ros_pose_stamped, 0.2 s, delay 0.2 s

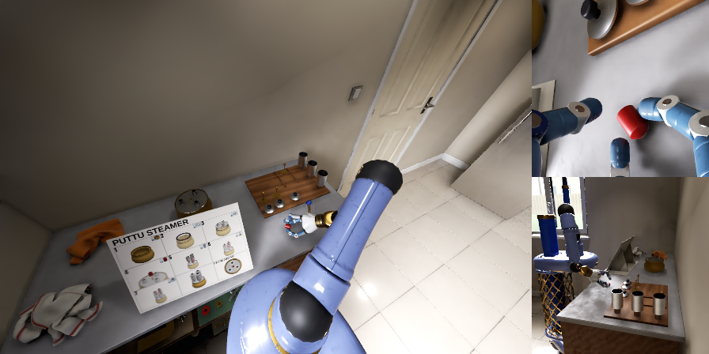R 397 -187 30, 57 58 -59, -42 -41 -81, 37, tips 0 -26 146, 23 13 147, -24 13 146. Base. Camera 15 116 786, 66 -31 -68, -42 -91 0
pose: {position: {x: 0.3971, y: -0.1874, z: 0.0300}, orientation: {x: -0.823, y: 0.340, z: -0.169, w: 0.422}}
gripper: {position: 0.0372}
thumb: {thumb_x: 0.0000, thumb_y: -0.0264, thumb_z: 0.1464}
index: {index_x: 0.0228, index_y: 0.0133, index_z: 0.1465}
middle: {middle_x: -0.0236, middle_y: 0.0131, middle_z: 0.1464}
base: {forward: 0.0000, left: 0.0000, turn_left: 0.000}

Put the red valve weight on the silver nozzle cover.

pose: {position: {x: 0.3961, y: -0.1885, z: 0.0308}, orientation: {x: -0.793, y: 0.326, z: -0.192, w: 0.478}}
gripper: {position: 0.0375}
thumb: {thumb_x: 0.0000, thumb_y: -0.0258, thumb_z: 0.1462}
index: {index_x: 0.0230, index_y: 0.0130, index_z: 0.1466}
middle: {middle_x: -0.0228, middle_y: 0.0127, middle_z: 0.1467}
base: {forward: 0.0000, left: -0.0001, turn_left: 0.000}
